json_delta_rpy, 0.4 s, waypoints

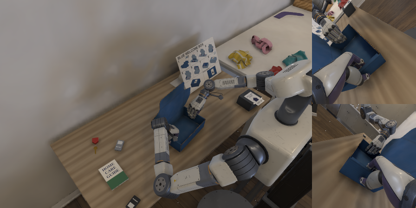R 510 -115 54, -3 25 -97, -13 96 25, 4, tips 15 36 123, 17 55 125, 4 56 124, -12 57 121, -28 59 110. L 486 122 37, 2 12 -99, 3 99 12, 3, tips 18 -33 124, 25 -52 125, 4 -50 123, -12 -48 121, -28 -51 109. Base. Camera -38 720 1169, 52 -47 -72, -66 -75 1

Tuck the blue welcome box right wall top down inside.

{"right": {"position": {"x": 2.8, "y": 0.2, "z": 4.0}, "rotation": {"roll": 3.1, "pitch": 0.6, "yaw": -0.5}, "grip": 0.00, "thumb": {"thumb_x": 3.9, "thumb_y": 24.8, "thumb_z": -11.4}, "index": {"index_x": 2.7, "index_y": -17.1, "index_z": -7.5}, "middle": {"middle_x": 0.8, "middle_y": -5.8, "middle_z": -2.8}, "ring": {"ring_x": 0.4, "ring_y": -1.9, "ring_z": -0.9}, "little": {"little_x": 1.7, "little_y": -4.0, "little_z": -1.2}}, "left": {"position": {"x": -1.8, "y": 1.5, "z": -11.2}, "rotation": {"roll": 0.4, "pitch": 1.2, "yaw": -0.5}, "grip": 0.00, "thumb": {"thumb_x": 0.6, "thumb_y": -32.0, "thumb_z": -14.2}, "index": {"index_x": -5.2, "index_y": 15.2, "index_z": -7.1}, "middle": {"middle_x": -0.2, "middle_y": 4.5, "middle_z": -2.2}, "ring": {"ring_x": 0.2, "ring_y": -0.1, "ring_z": -0.4}, "little": {"little_x": 0.3, "little_y": -0.5, "little_z": -0.1}}, "base": {"forward": 0.0, "left": 0.6, "turn_left": 0.0}}
